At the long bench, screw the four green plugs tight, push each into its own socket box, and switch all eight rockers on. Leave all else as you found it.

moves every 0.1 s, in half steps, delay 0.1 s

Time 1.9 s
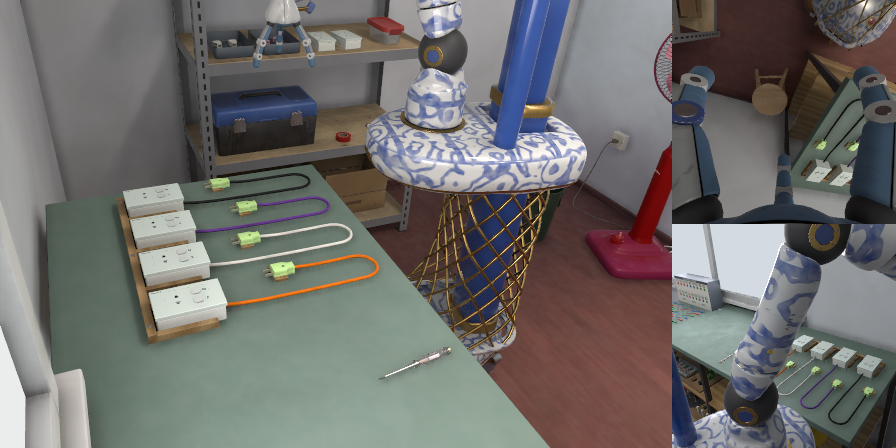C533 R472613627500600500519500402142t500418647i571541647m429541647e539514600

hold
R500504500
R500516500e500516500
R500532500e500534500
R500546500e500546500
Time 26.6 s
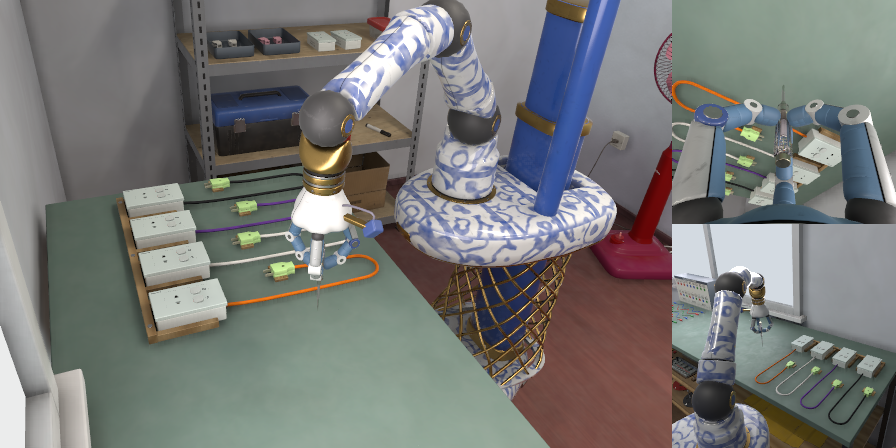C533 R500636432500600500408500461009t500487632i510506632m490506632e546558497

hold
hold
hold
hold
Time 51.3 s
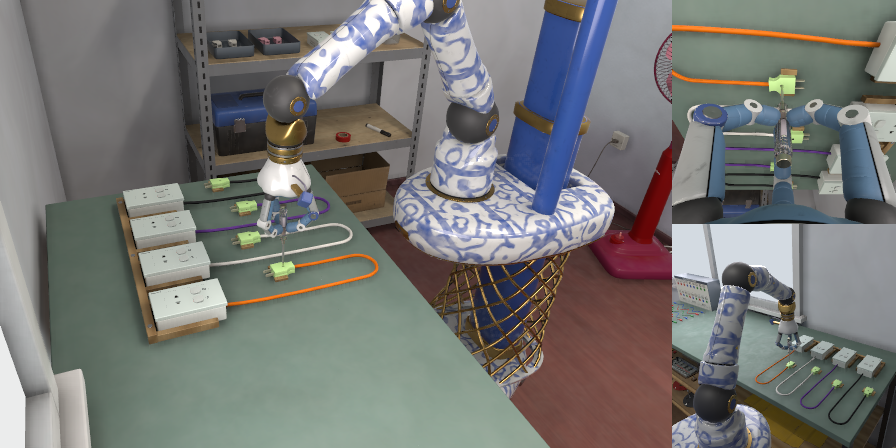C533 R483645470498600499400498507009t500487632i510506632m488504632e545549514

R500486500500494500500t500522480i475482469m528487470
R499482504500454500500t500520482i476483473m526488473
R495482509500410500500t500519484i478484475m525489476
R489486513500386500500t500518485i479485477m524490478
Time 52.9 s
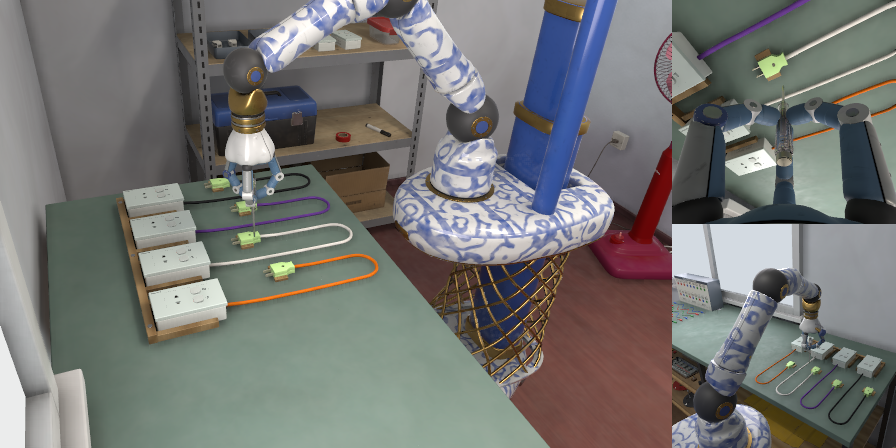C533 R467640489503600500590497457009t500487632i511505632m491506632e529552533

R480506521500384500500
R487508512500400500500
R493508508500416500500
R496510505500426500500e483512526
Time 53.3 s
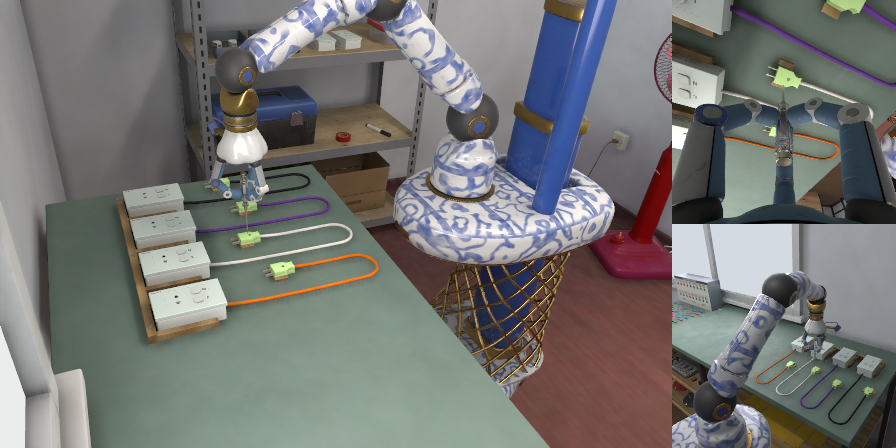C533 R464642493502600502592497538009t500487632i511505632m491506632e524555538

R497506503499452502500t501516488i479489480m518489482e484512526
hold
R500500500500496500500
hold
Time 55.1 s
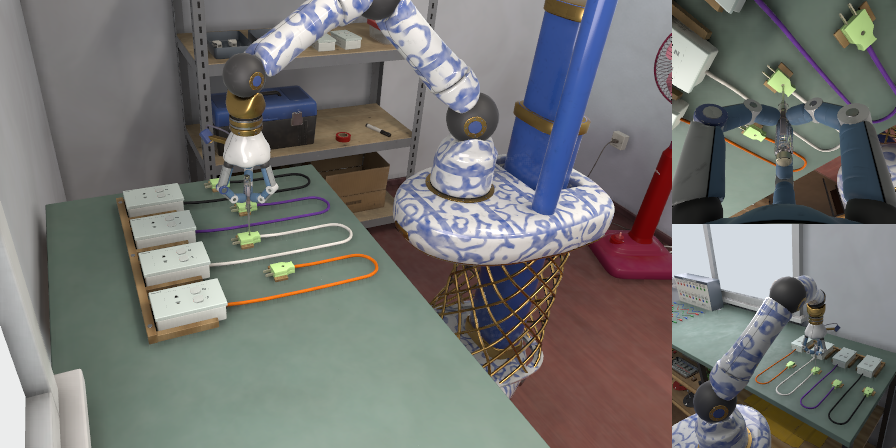C533 R465645496500600502582499557009t500487632i511505632m490506632e523556545

hold
hold
R500504500500544500500
R500506500500588500500
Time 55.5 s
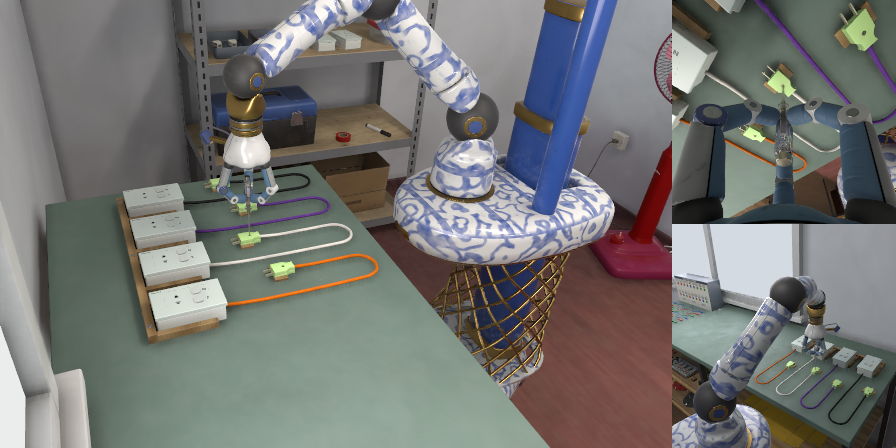C533 R465645496500600502583499555009t500487632i511505632m490506632e523556545

R498506499500610500500
R498506499500610500500
R500506500500610500500
R500506500500612500500
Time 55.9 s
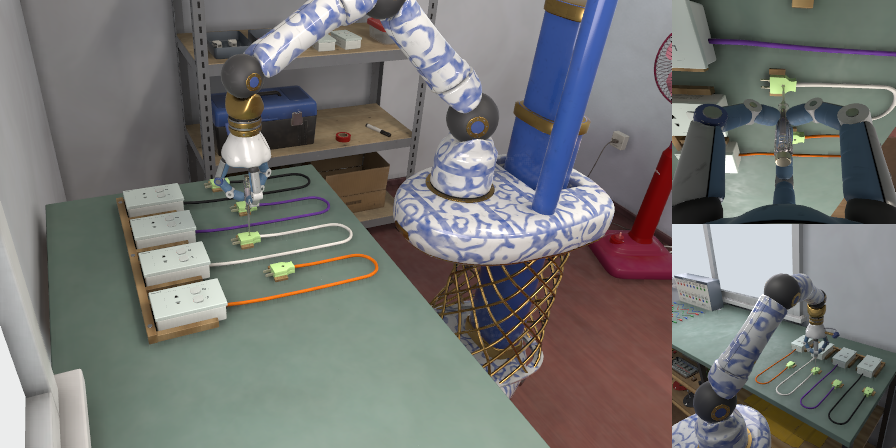C533 R465645495501600501596499473009t500487632i511505632m490506632e525554540

R500506500500612500500
R500506500500612500500
R500506500500612500500
R500506500500612500500
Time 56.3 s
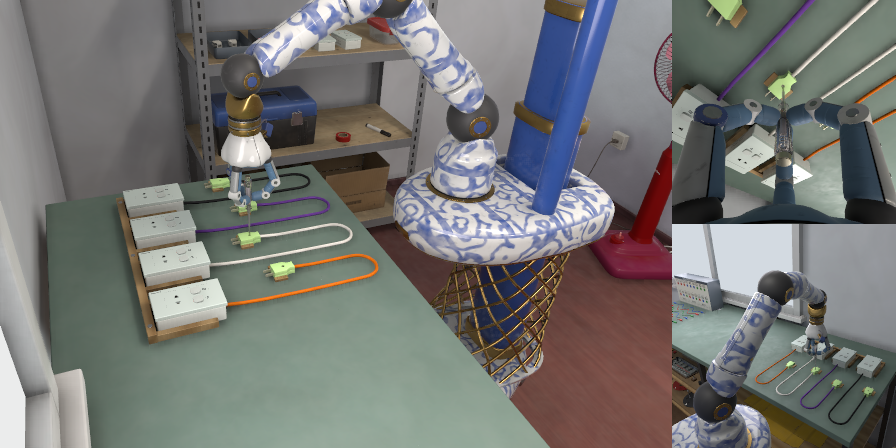C533 R465645495501600500548499412009t500487632i511505632m490506632e528553536

R500506500500612500500
R500506500500610500500
R500506500500612500500
R500506500500612500500
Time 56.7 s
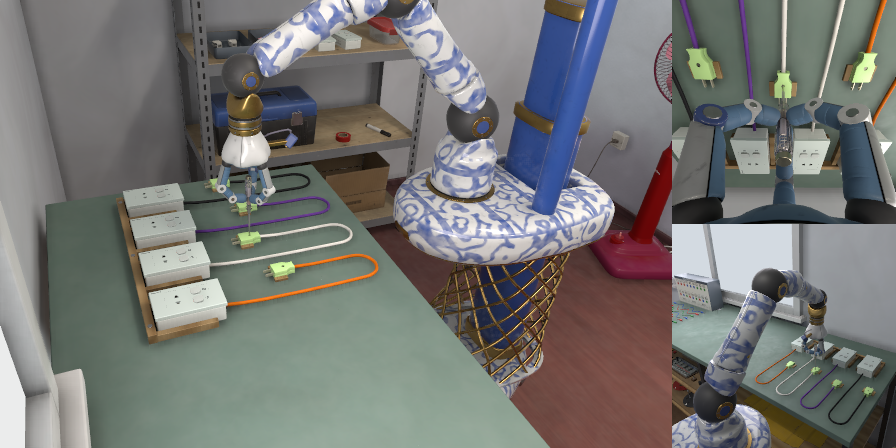C533 R465645495501600499471499404009t500487632i511505632m490506632e530551531

R500506500500612500500
R500506500500604500500t501516489i478491480m517487483
R500506500500566500500t501516488
Rt501516489
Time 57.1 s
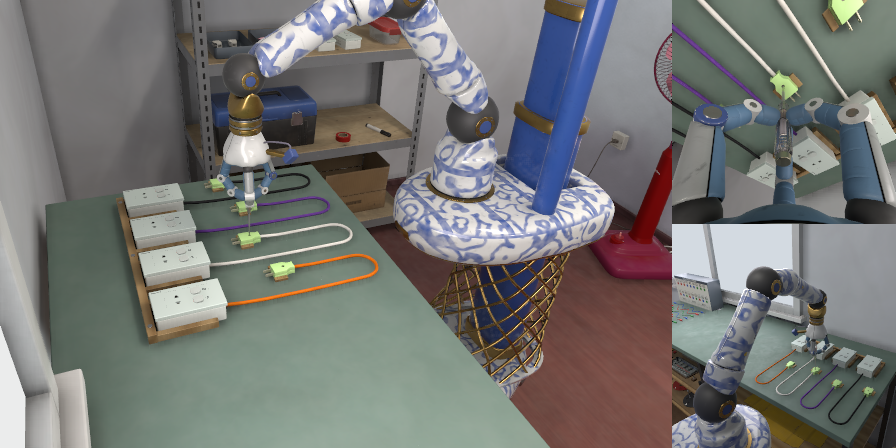C533 R465645495500600499417499443009t500487632i511505632m490506632e532551528

R500506500501506498500t501515489i478491480
Rt501515489
hold
R500504500500500500500
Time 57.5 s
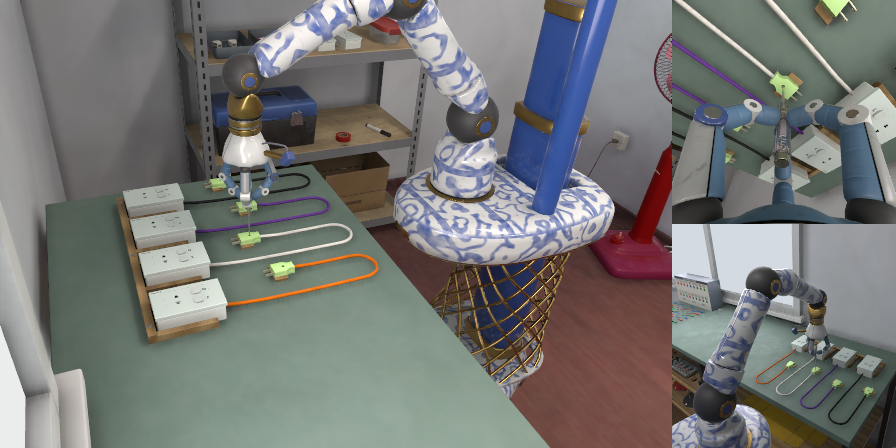C533 R465645495500600499416500446009t500487632i510506632m488505632e532551528

hold
R500504500500524500500
R500504500500566500500t501515489m520489482
R498504499500598500500
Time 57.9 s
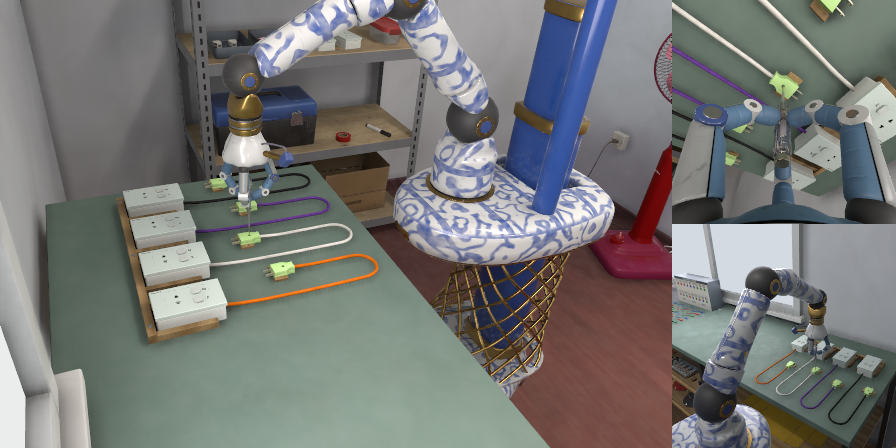C533 R465645495500600499410499456009t500487632i510506632m488505632e532551527

R498504499500610500500
R499504502500610500500
R502504501500610500500
R500504500500612500500
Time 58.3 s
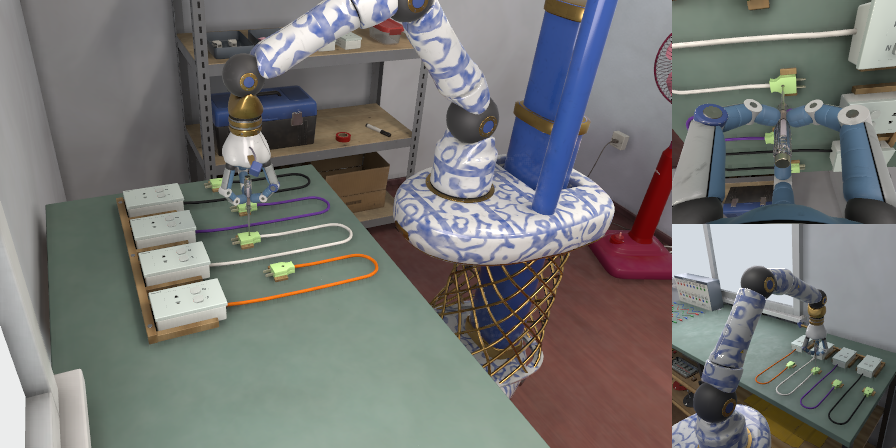C533 R464645495499600499408500540009t500487632i510506632m488505632e535551522

R500504500499612502500
R500504500501612503500
R502504501502612501500
R500504500500612500500t501515489i479489480m520490482
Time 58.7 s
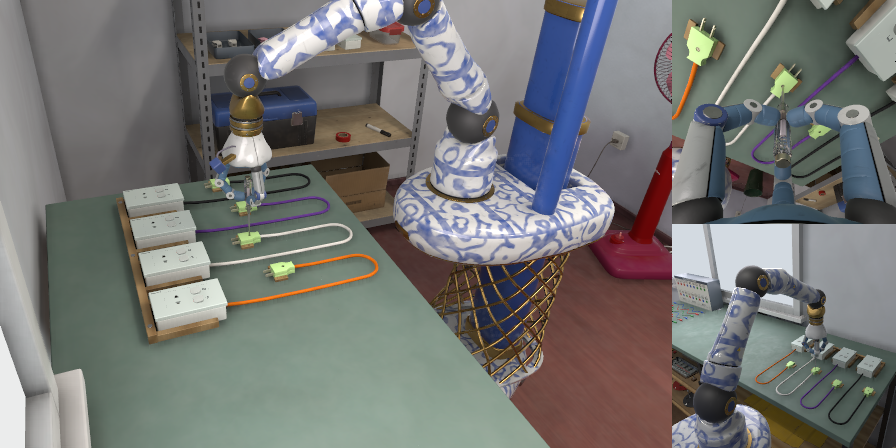C533 R465645495499600500464499593009t500487632i510506632m488505632e537552517

R500504500499612502500
R501504498499610502500
R503504499500610500500
R500504500500612500500
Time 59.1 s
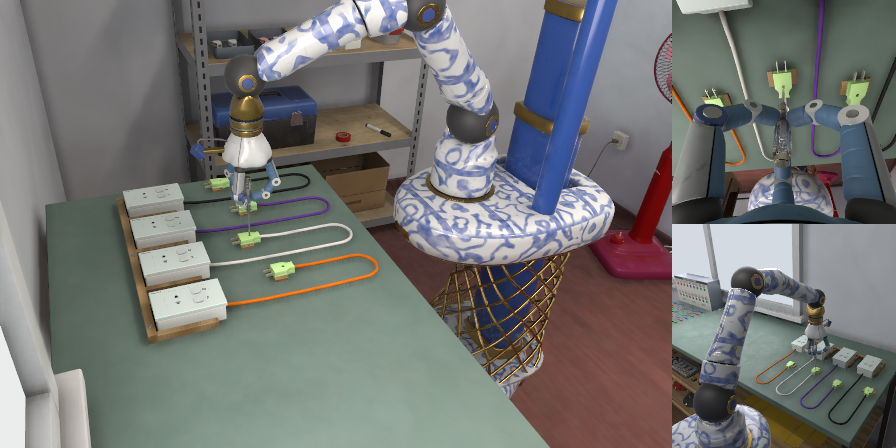C533 R465645495499600501533500595009t500487632i510506631m488505632e538552513

R500504500500612500500
R500504500502588501500
R501504498502546501500
Rt501515489i479488480m521491482
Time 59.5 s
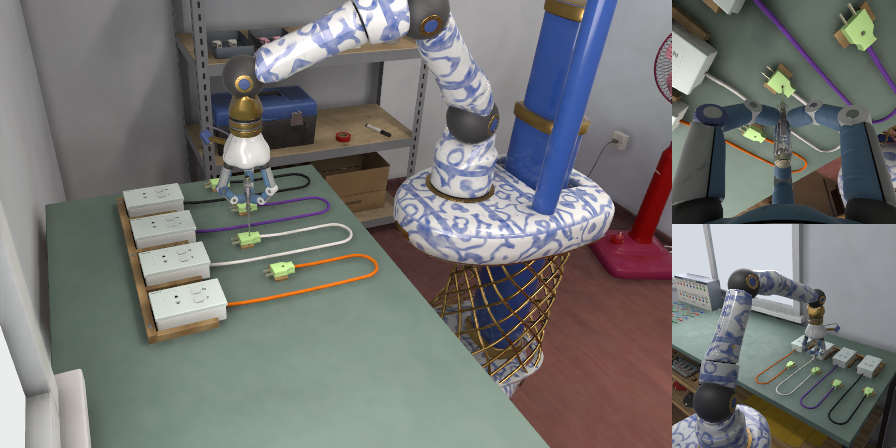C533 R465645495500600502585499552009t500487632i510506632m488505632e540555508

hold
hold
R500494500
R498486499500494500500
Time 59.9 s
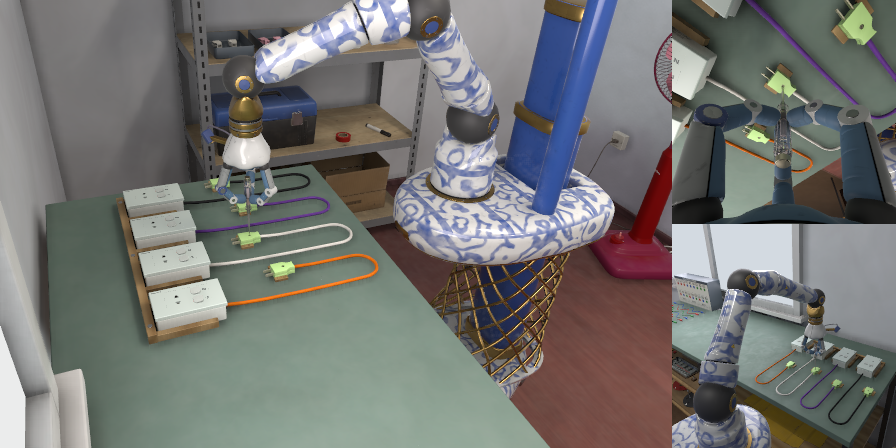C533 R465645495500600502586499552009t500487632i510506632m489505632e540555508

R495486496498456499500
R491494490498416499500
R487500489500396500500
R488502487501400498500
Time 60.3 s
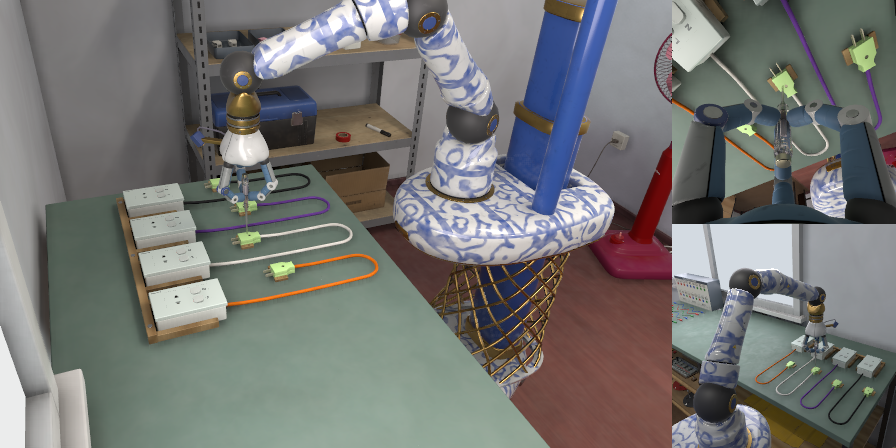C533 R463643493499600501551499586009t500487632i510506632m489505632e538554511

R492502493501434498500
hold
hold
hold
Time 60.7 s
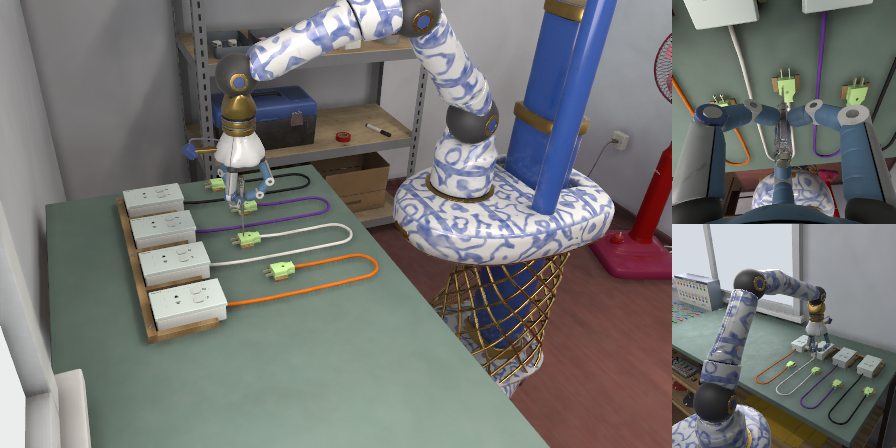C533 R462643492499600501524499597009t500487632i510506632m489505632e536555512

R501500498500458500500
R501498498500414500500t501515490m521492482
R499496502500392500500
R499498502498392499500
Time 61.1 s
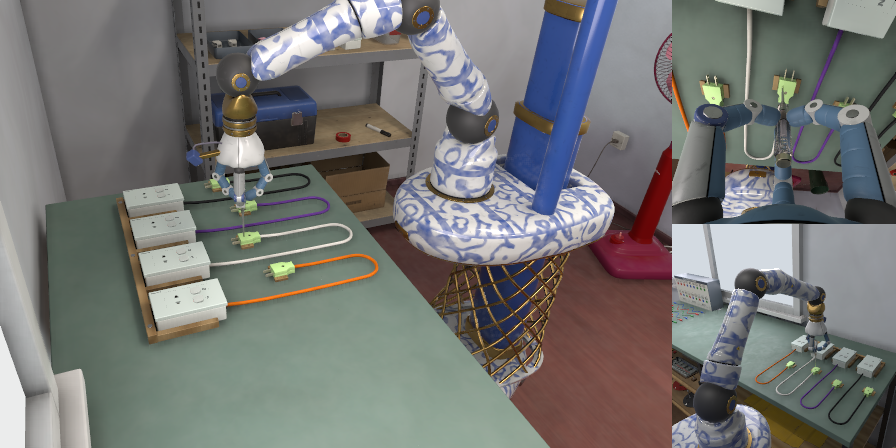C533 R462643492498600501475499597009t500487632i510506632m489505632e536553515

R501500503498392499500
R501498503500392500500
R501498504500392500500
R501500504501392498500
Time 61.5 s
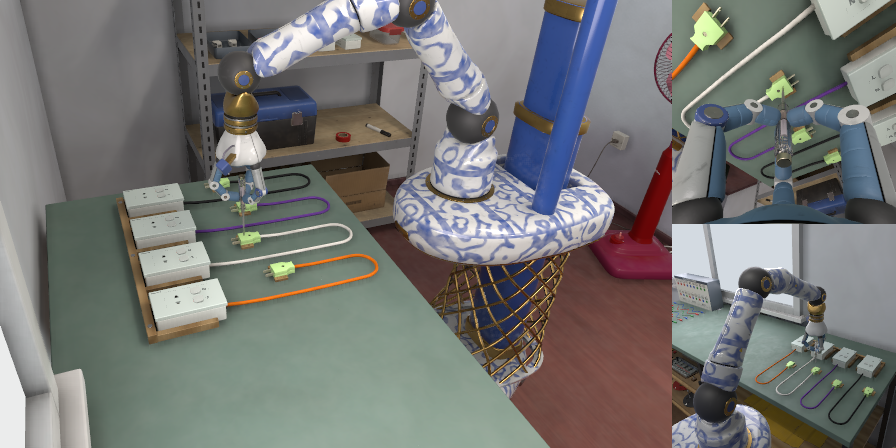C533 R462643493498600499414499551009t500488632i510506632m489505632e534552520

R500500506501392498500
R501500504500392500500
R502500507498390499500
R502500507499390497500
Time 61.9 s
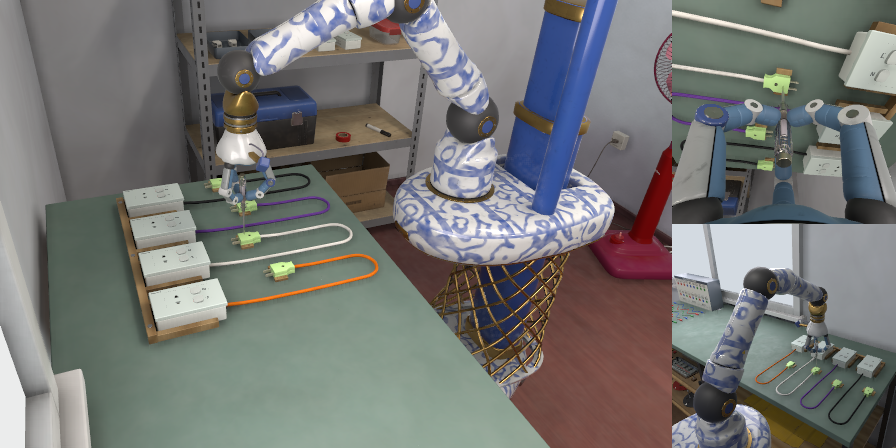C533 R462643494499600498403499476009t500488632i510506632m489505632e532552525

R500500506501392498500t501514489i479487479m522493481
R500500506500392500500
R500500506500392500500i480487480m522493482
R501500504500392500500
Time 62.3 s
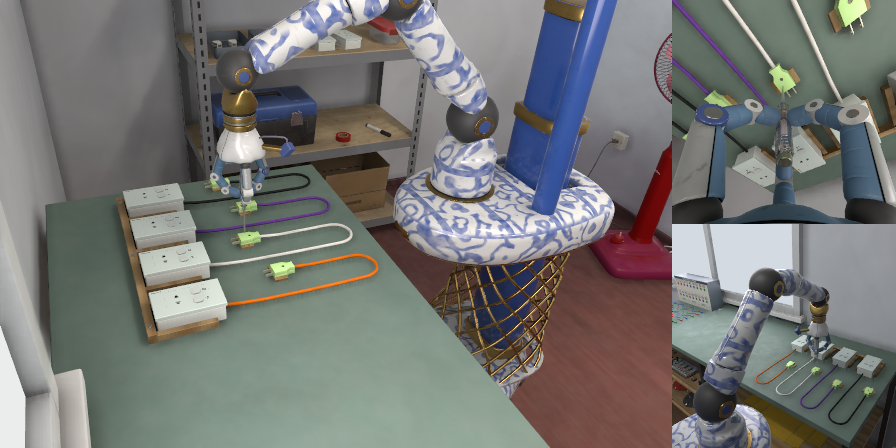C533 R462643495501600498440499420009t500488632i511506632m490506632e531552529

R501502503501392498500
R501502503501400498500
R499500502500434500500
Rt501514489m518489482
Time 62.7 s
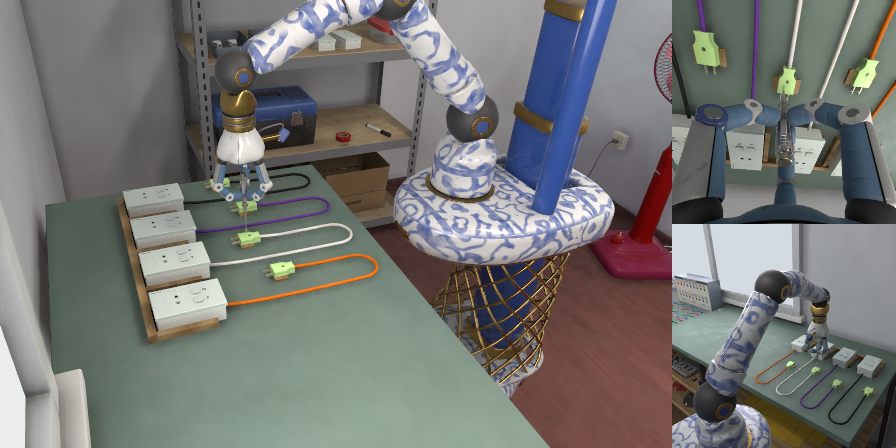C533 R462643496502600500512499401009t500487632i511505632m492509631e528553533

hold
R500500500t501515489i478489479m518487482
hold
R508500496499506502500
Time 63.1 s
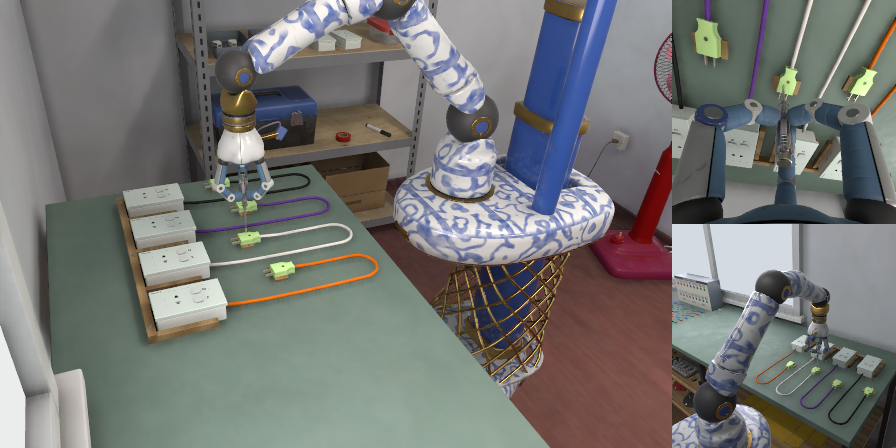C533 R462643496502600500513499401009t500487632i511506632m492509631e528553534

R515500493499510504500
R515502495499508504500
Rt501515488m517487482
R500502500
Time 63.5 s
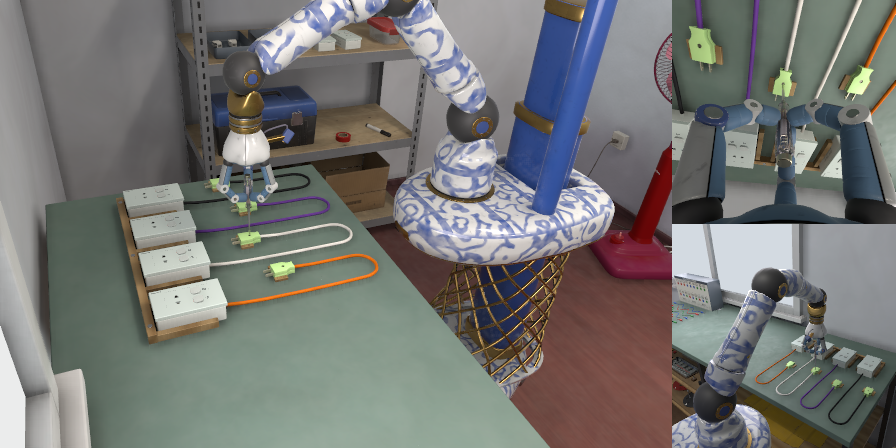C533 R465644495500600499509499400009t500487632i511506632m491509632e530551533

hold
hold
hold
R500500500
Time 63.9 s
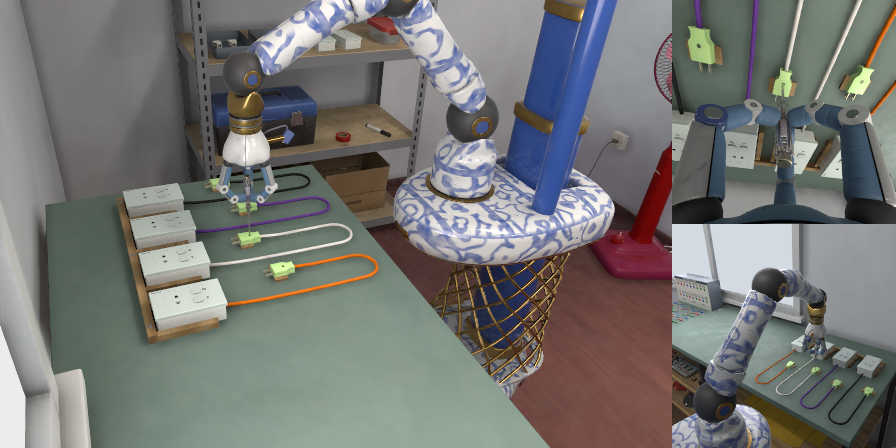C533 R465644495500600499509499400009t500487632i510507632m490508632e530551533

R500502500
R500506500t501515488m518487482
R500508500
R500506500
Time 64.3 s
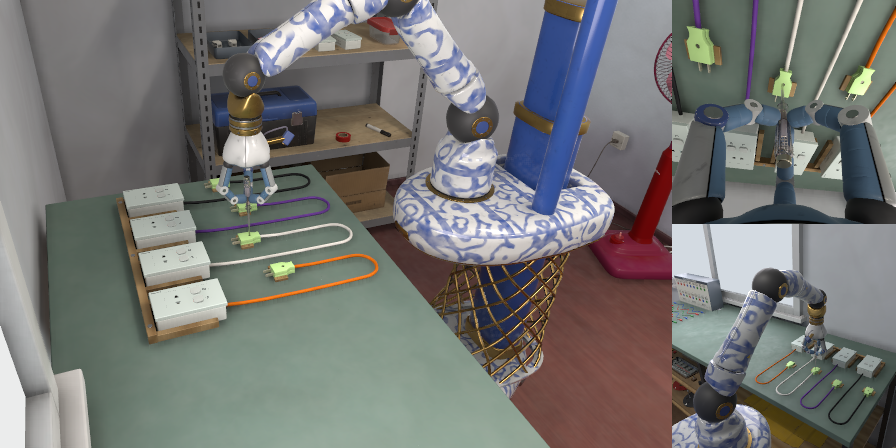C533 R465645495500600499509499400009t500487632i510507632m490508632e530551533

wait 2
R500496500
R499490502
R497490503
R492494506
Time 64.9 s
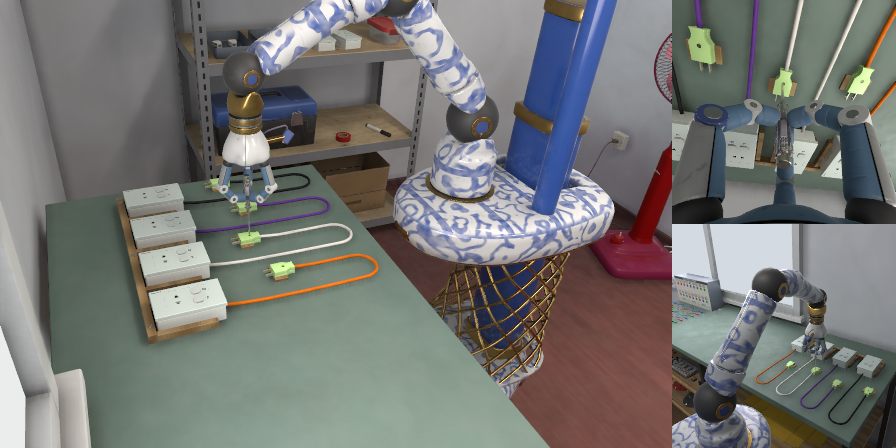C533 R464643495500600499509499400009t500487632i510507632m490508632e530551533

R490500505
R492500506
R494500504
hold
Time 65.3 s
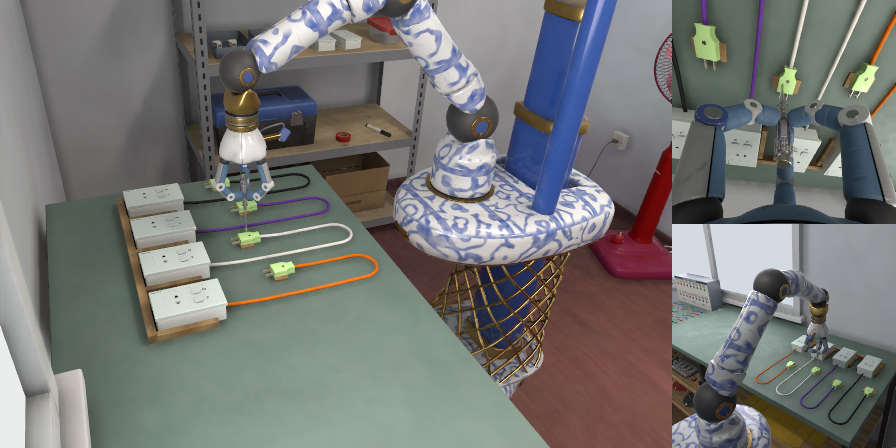C533 R463643496500600499509499400009t500487632i510507632m490508632e529552534

hold
hold
R508500494498500499500t501515488i480488480m518486482
R516500491496500499500
R513500494
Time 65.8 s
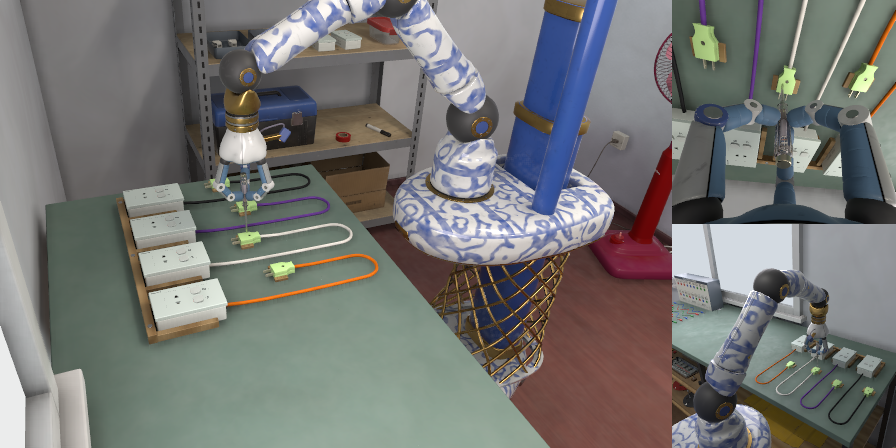C533 R464643495500600498509498400009t500487632i509507632m490507632e530551534

R505502498498500499500
hold
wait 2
R500502500
R500504500
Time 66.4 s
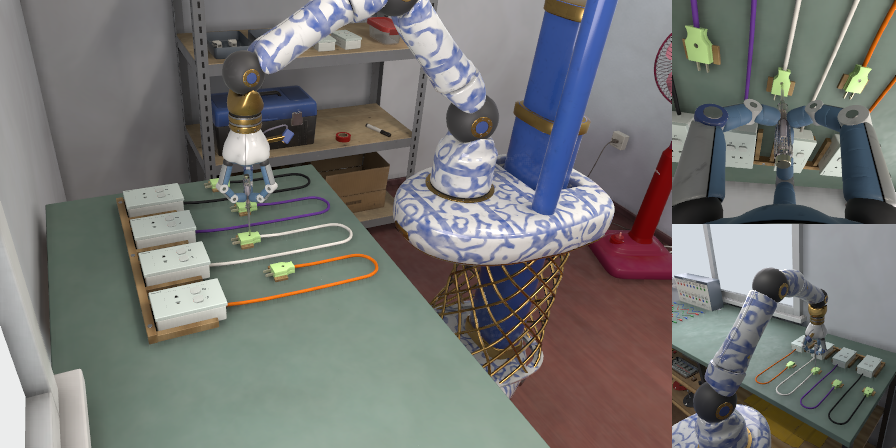C533 R465644495500600497509497400009t500487632i509507632m490507632e530551534

R500506500
R500508500
hold
Rt501516488m517485482
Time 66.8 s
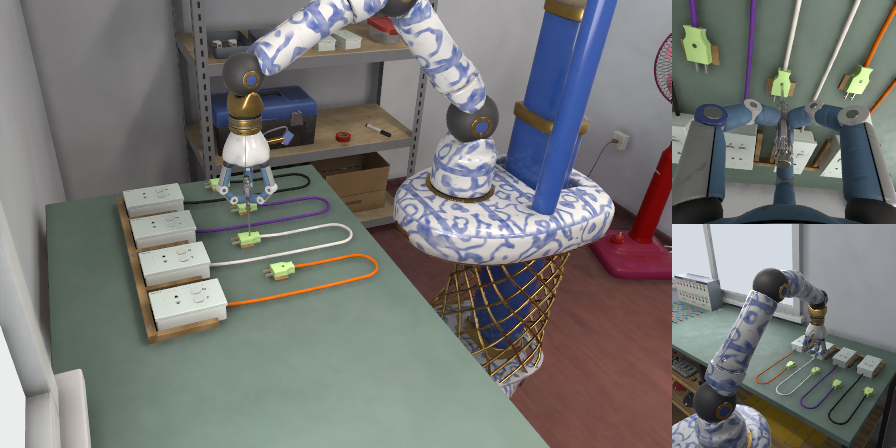C533 R465645495500600497509497400009t500487632i509507632m490507632e530551534

hold
hold
R500496500t501515489
R499490502
R495490502t501516488
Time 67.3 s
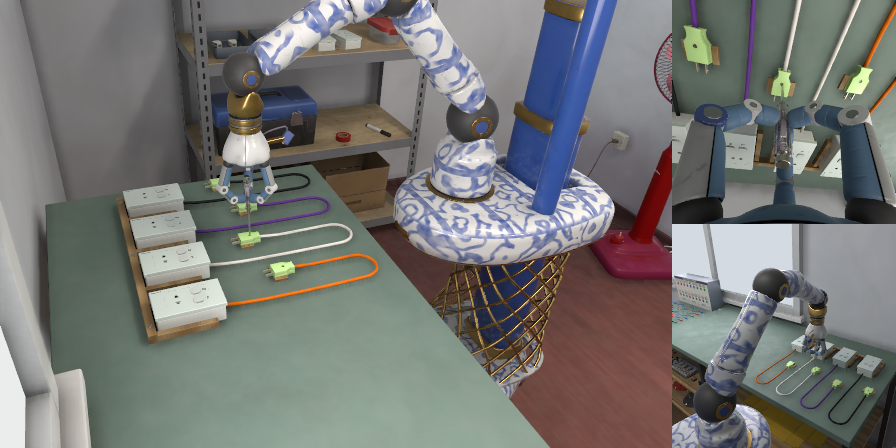C533 R465644495500600497509497400009t500487632i509507632m490507632e530551534

R492494504
R490500505
R490500505
hold
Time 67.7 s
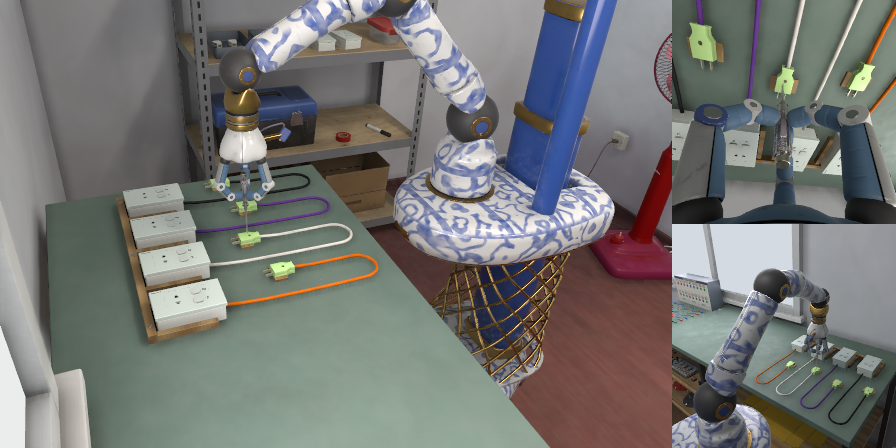C533 R463643496500600497509497400009t500487632i509507632m490507632e529552534

hold
hold
R508500496499500502500
R515502493
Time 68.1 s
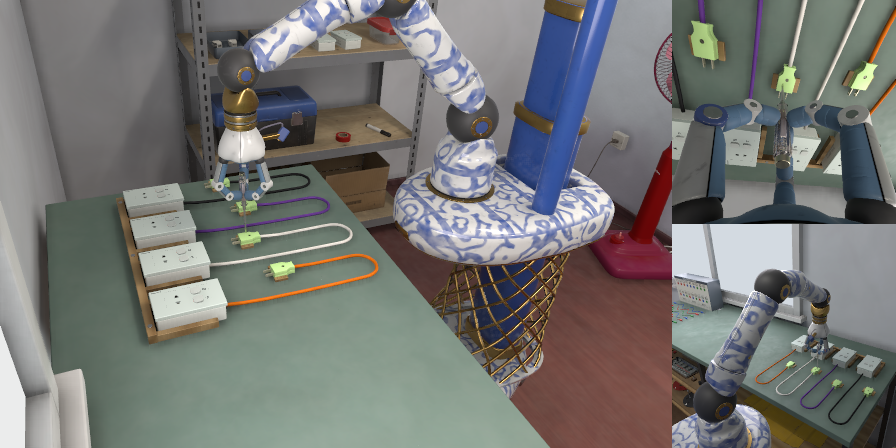C533 R462643496500600497509497400009t500487632i509507632m490507632e529552534

R515502495
hold
R500502500
hold
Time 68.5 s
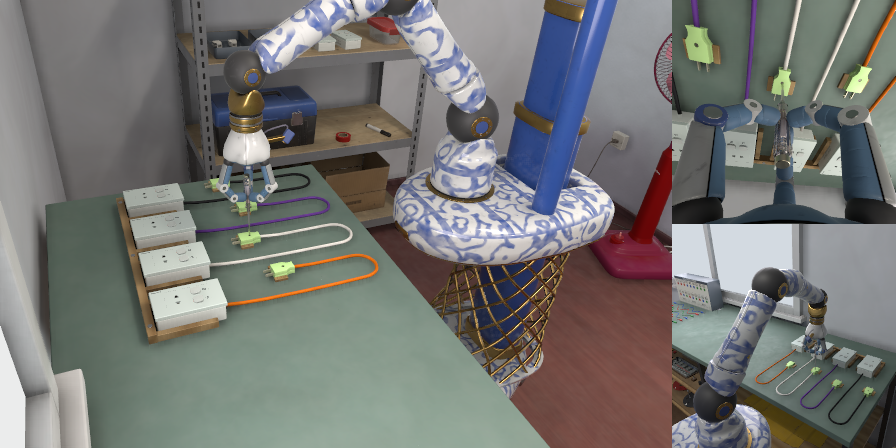C533 R465644495500600497509497400009t500487632i509507632m490507632e530551534

R500500500t501516488i481487481m516485483
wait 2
R500502500
hold
R499506502
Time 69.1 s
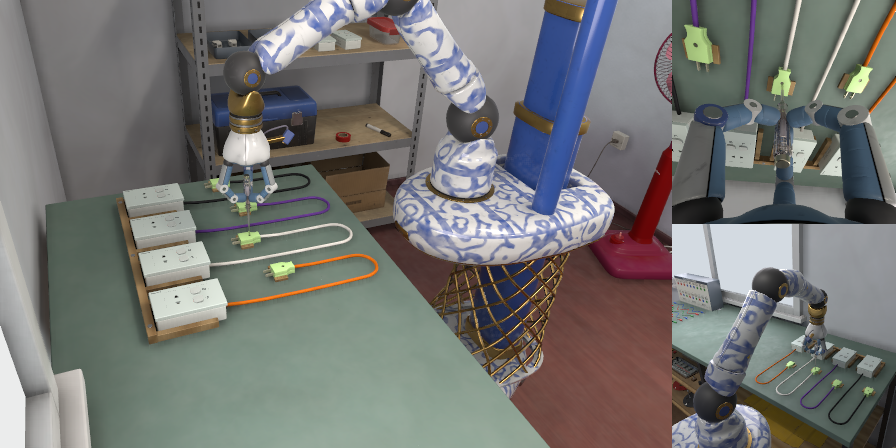C533 R465644495500600497509497400009t500487632i509506632m490507632e530551534

R499508502
R500506500
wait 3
R500498500
R500490500
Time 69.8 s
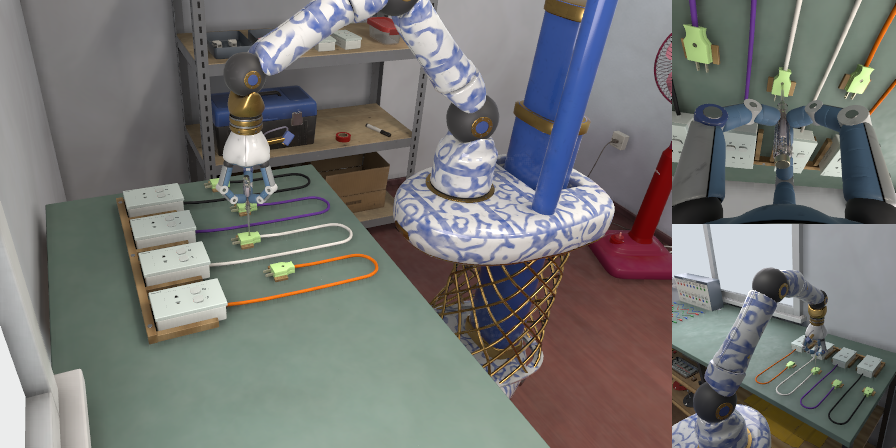C533 R465645495499600497509497400009t500487632i509506632m490507632e530551534

R497490503
R494494506
R490500505
R490500505
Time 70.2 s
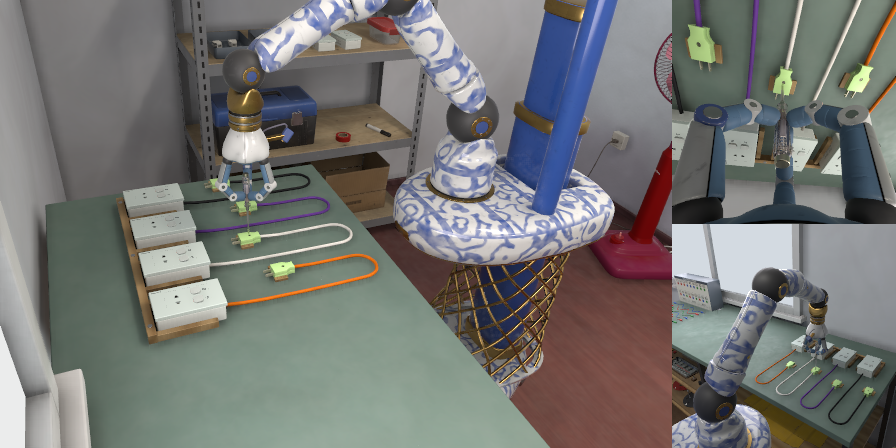C533 R464643496500600497509497400009t500487632i509506632m490507632e530551535

hold
hold
hold
R508500494
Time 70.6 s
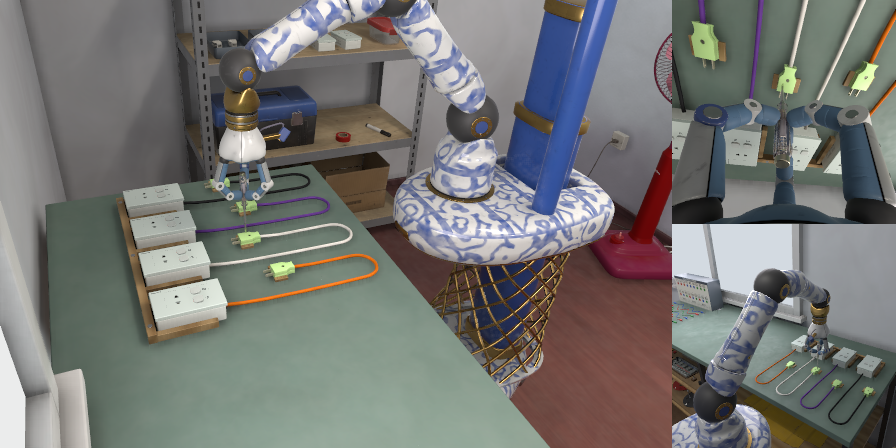C533 R463643496500600497509497400009t500487632i509506632m490507632e529552535

R515502493
R513502494
R503502497t501516488m515484483
hold
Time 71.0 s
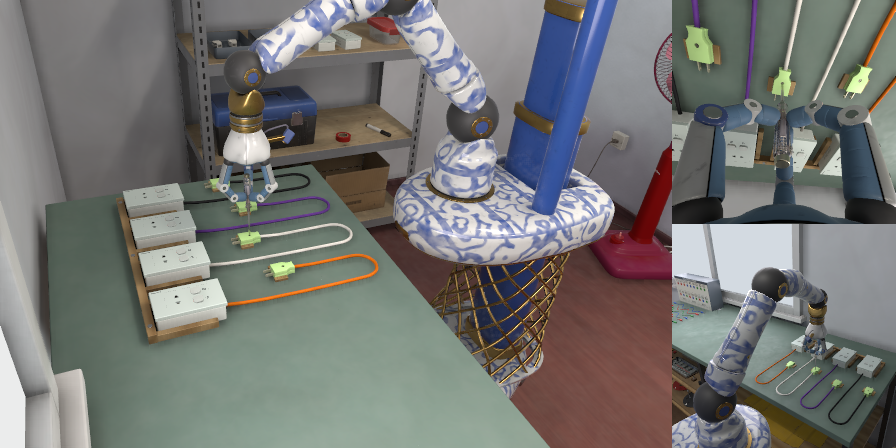C533 R465644495500600497509497400009t500487632i509506632m490507632e530551534

hold
hold
R502502501t501516488i482487482
hold
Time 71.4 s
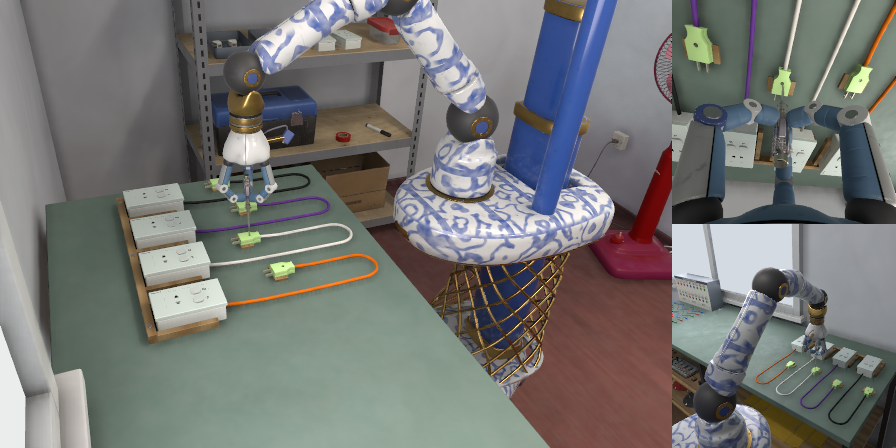C533 R465644495500600497509497400009t500486633i509506632m489506632e530551534

R499506502
R499508502
hold
hold
hold
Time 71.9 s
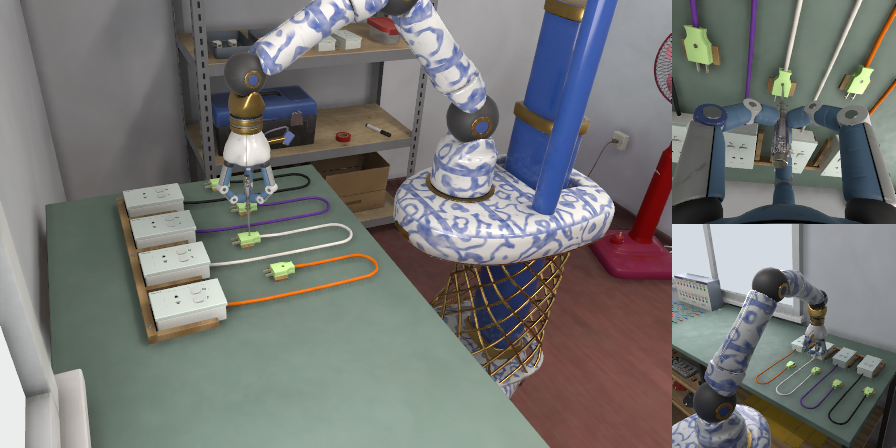C533 R465645495499600496509496400009t500486632i509506632m489506632e530551534

R500498500
R500490500
R496490501
R492496504
R490500505
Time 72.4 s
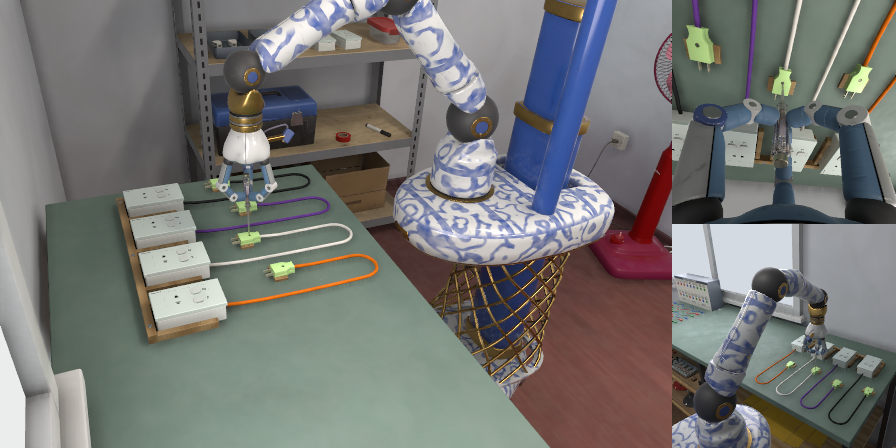C533 R464643495500600496509497400009t500486633i509506632m489506632e530551534

R490500505t501517487i483486482
R494500504
hold
hold
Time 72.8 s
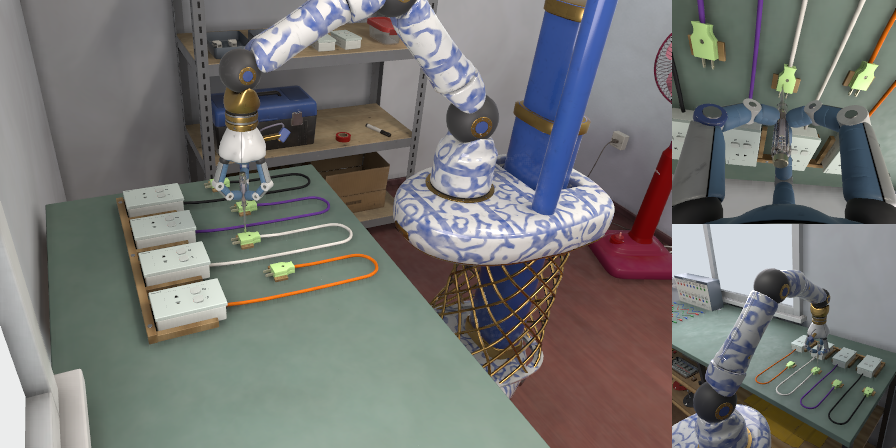C533 R462643496500600497509497400009t500486633i509506632m489506632e529552535

hold
R508498494502500501500
R515498493503500499500
R513500494
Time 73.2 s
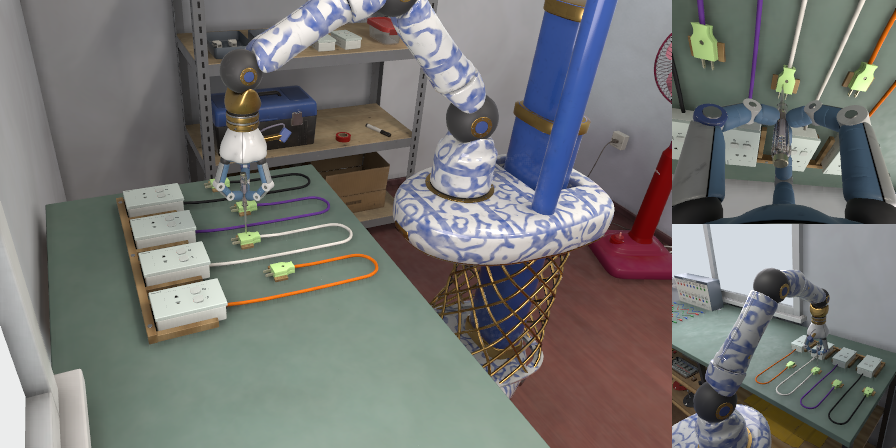C533 R464643495500600498509498400009t500486633i509506632m489506632e530551534

R505502498
hold
R500500500
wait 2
R500502500
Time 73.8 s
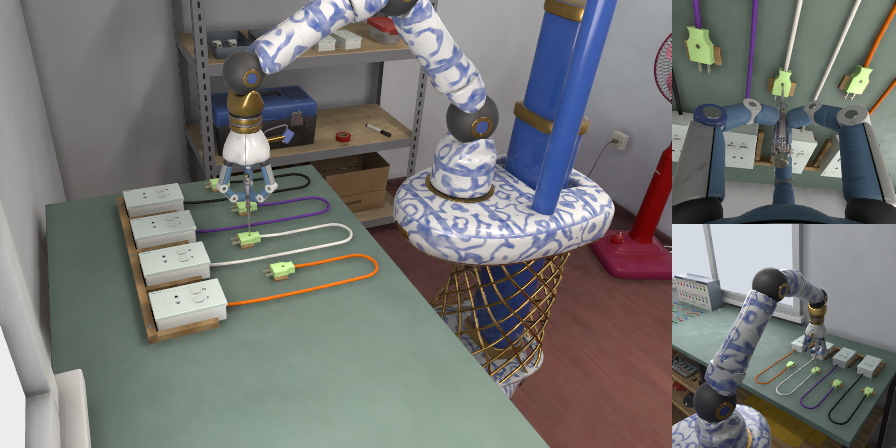C533 R465644495500600498509498400009t500486633i509506632m489506632e530551534

R500504500
R500506500
R500508500t501517487i484486482m516486484
hold
